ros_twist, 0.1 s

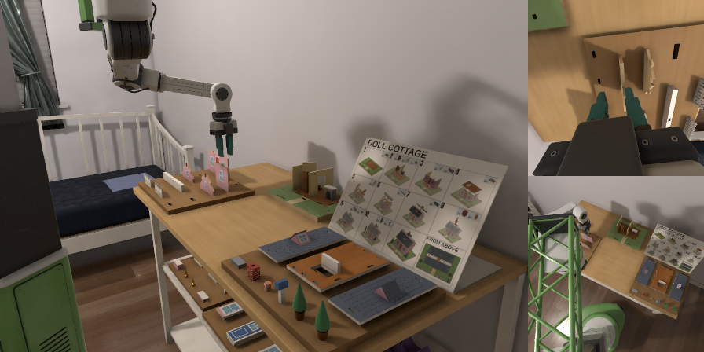R 751 -12 963, 0 -1 -100, -89 46 0, 30. Base. Camera -511 -815 1314, 85 43 -29, 44 -90 -3

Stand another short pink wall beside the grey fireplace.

twist: {linear: {x: -0.019, y: 0.042, z: -0.048}, angular: {x: 0.09, y: -0.01, z: -0.17}}
gripper: {position: 0.030}
cmd_vel: {linear: {x: 0.000, y: 0.000}, angular: {z: 0.00}}
